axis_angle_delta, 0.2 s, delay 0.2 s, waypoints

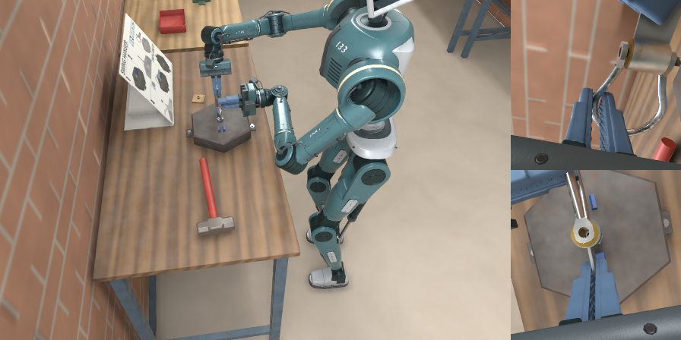R 518 -91 153, -6 33 -94, 98 18 0, 2. L 495 -4 178, 97 24 0, -1 5 -100, 9. Base. Camera 334 1164 1138, 2 -67 -75, -100 -3 0

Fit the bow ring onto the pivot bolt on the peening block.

right position: 0.0 0.0 -0.4; rotation: 0.39 -0.74 -0.54 0.9; gripper: 0.0
left position: 0.0 -0.1 -0.4; rotation: -0.28 0.49 0.83 0.3; gripper: 0.0
base: 0.0 0.0 0.0
